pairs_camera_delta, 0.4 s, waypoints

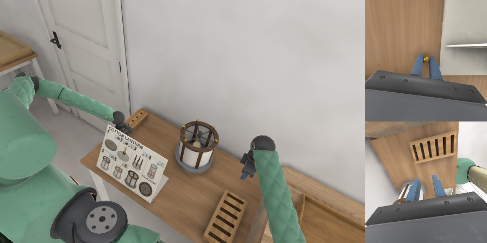R 279 236 953, -11 68 73, -50 60 -63, 32. L -377 150 1442, 14 83 55, -66 49 -57, 17. Base. Camera 1981, 11 -68 -73

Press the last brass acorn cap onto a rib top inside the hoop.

R: position x=+0 y=+0 z=-1 | L: position x=+44 y=-43 z=-73 rotation rx=+0.0 ry=+0.0 rz=+0.1 grip=-17 | base forward=+0 left=+0 turn_left=+0.0
